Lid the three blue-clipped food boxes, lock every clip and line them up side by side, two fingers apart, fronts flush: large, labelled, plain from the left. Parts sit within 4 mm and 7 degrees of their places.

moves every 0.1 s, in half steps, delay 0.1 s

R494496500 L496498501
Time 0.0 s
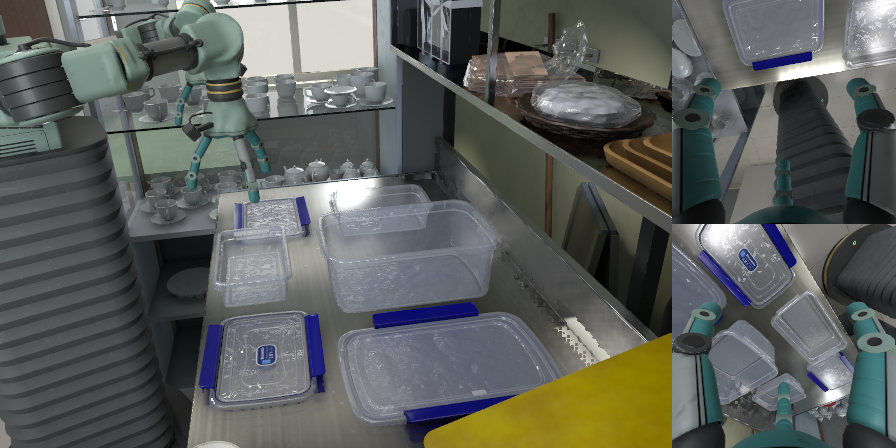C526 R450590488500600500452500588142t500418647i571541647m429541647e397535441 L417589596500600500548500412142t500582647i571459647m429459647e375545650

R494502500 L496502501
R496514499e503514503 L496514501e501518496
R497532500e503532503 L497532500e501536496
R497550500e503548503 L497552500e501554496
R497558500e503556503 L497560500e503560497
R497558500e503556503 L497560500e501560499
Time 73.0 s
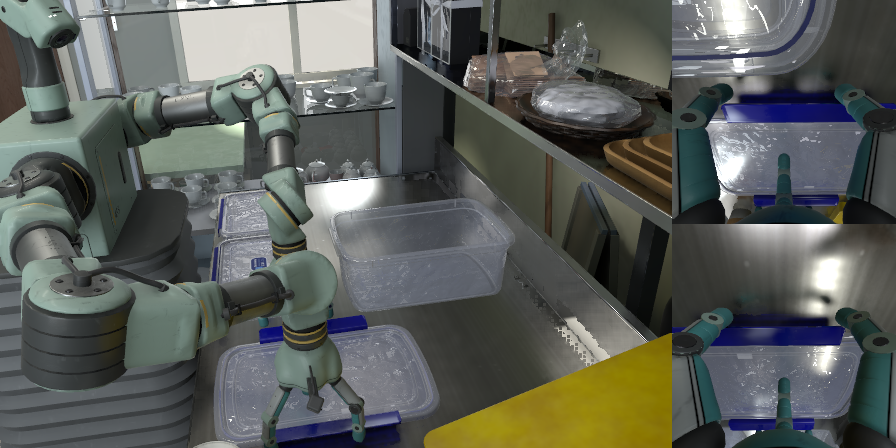C526 R482655406499600501407499536124t500430647i561535647m440535646e434575359 L473655465500600499578500562124t500570647i561465647m440465646e458560526

R494506508 L497508494
R496500516 L499502487
R496498518 L501498484
R497498517 L500496486e500518489
hold
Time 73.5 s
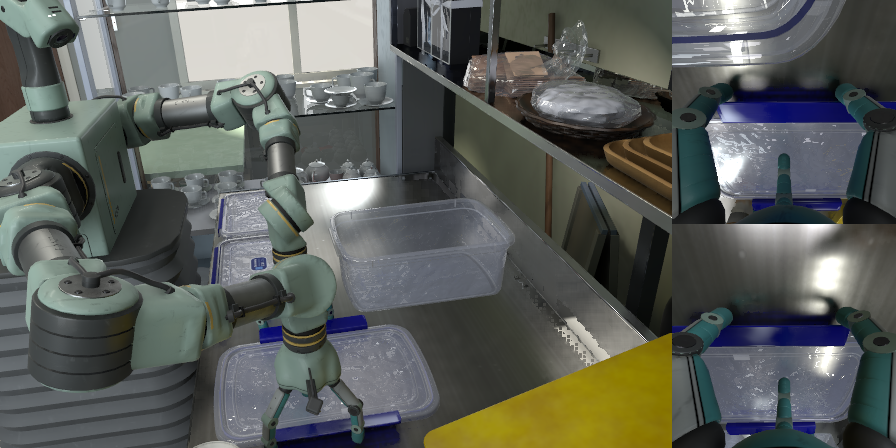C526 R482656408499600501407499537125t500429646i562534646m440535646e435576360 L473656463501600499578500563125t500571647i562466647m440465646e459563524

R496496510i498501500 Lt500498500i498499500
R497488508t500503501i497502501 L499490496t500497500
R496480507i496502501 L499480496t500496500i497497500e501504501
R496456507503498500500t500504501i495503501 L499456496e499484504
R496432507t500505500 L496432496t500495500i496496500e496468507
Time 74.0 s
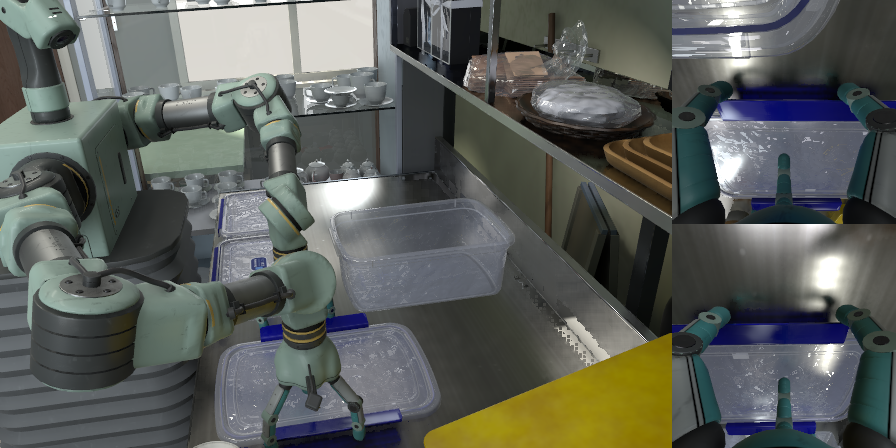C526 R482655409499600501407499537127t500427646i563533647m440535646e435576360 L474655463500600499577500563126t500572646i563467646m440465646e459564524

R497402508i495504500 L496402496e490444504
R497384508t500505500i494504500 L496384496t500495501i495496500e484432507
R499374510t500505501e500450506 L499374499i495496500
R501376516i493504500e504448510 L501376501i494496500
R511392531 L511392517t500495501i494496500
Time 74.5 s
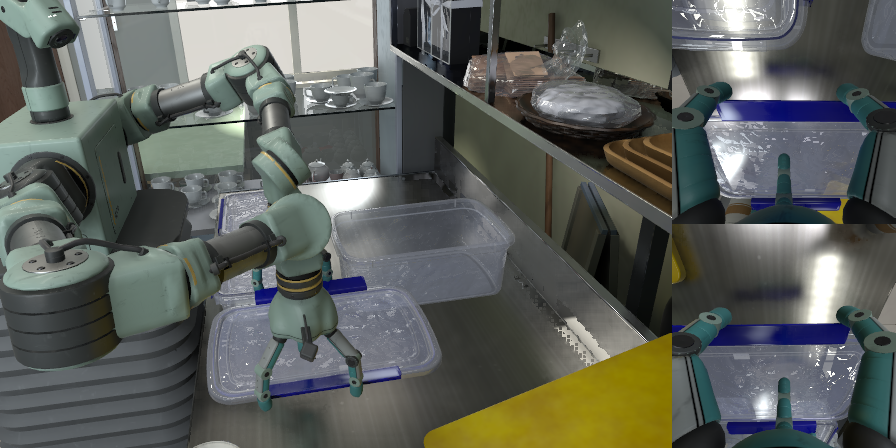C526 R482633409500600502407499537126t500429646i563534646m440535646e432569359 L474633463501600499577500563125t500571646i562466646m440465646e456551528

R523416551t500505501i492503501 L524416535
R539444576 L541444564499502501500t500494501i494495501
R552466598 L555466584
R561484612t500505501i491504501 L563484598i493495501
R563492617500498500500 L565492602i493496501
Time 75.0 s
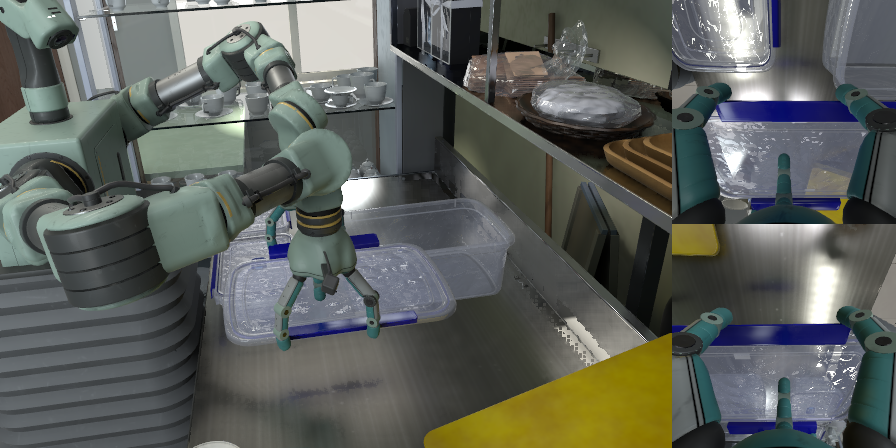C526 R490619422499600501407499537125t500430646i563535646m440535646e442559367 L482619476500600499577501563125t500570646i562465646m440465646e454541538

R563494617t500505502i490504502 L565494602t500495501
R563494617 L565494602i492496501
R563494617i490503502 L565494602
R565494619 L565494602
R566494620t500504500i490503501 L566494603t500495501i492497501
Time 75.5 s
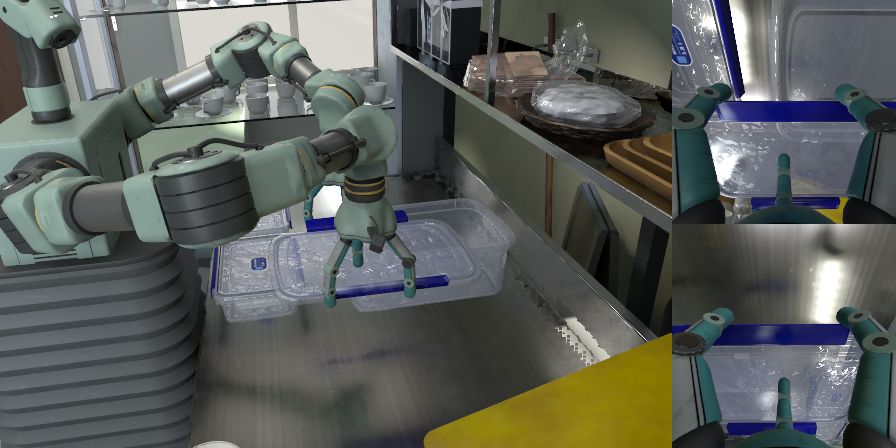C526 R506619446499600501407499537125t500430647i562535647m440535646e460556389 L498619501500600499577501563125t500570646i562464646m440465646e454543554

R565494622 L566496603
R563494620i489502501 L566496603i491497501
R563494620 L565496602
R561494615 L562494596t500496501
R555494609 L556494591
